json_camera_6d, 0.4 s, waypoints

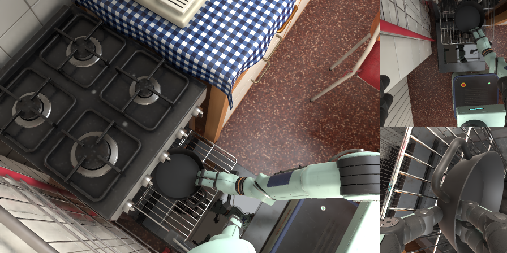R 49 205 1207, -68 4 74, -68 -41 -61, 4, tips 0 -12 176, 15 13 179, -15 14 177. L 34 255 593, 0 32 95, 56 -78 27, 152, tips 0 92 177, 15 -91 178, -15 -91 178. Camera 1732, 0 -32 -95
{"right": {"position": [0.049, 0.205, 1.207], "rotation": [-0.283, 0.909, -0.305, -0.680, -0.415, -0.605], "gripper": 0.004, "thumb": [0.000, -0.012, 0.176], "index": [0.015, 0.013, 0.179], "middle": [-0.015, 0.014, 0.177]}, "left": {"position": [0.034, 0.255, 0.593], "rotation": [-0.826, -0.534, 0.179, 0.563, -0.782, 0.267], "gripper": 0.152, "thumb": [0.000, 0.092, 0.177], "index": [0.015, -0.091, 0.178], "middle": [-0.015, -0.091, 0.178]}}

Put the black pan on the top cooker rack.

{"right": {"position": [0.049, 0.206, 1.209], "rotation": [-0.284, 0.908, -0.307, -0.671, -0.417, -0.613], "gripper": 0.011, "thumb": [0.000, -0.016, 0.176], "index": [0.015, 0.016, 0.177], "middle": [-0.015, 0.018, 0.176]}, "left": {"position": [0.034, 0.255, 0.593], "rotation": [-0.827, -0.534, 0.179, 0.563, -0.782, 0.267], "gripper": 0.152, "thumb": [0.000, 0.092, 0.177], "index": [0.015, -0.091, 0.178], "middle": [-0.015, -0.091, 0.178]}}
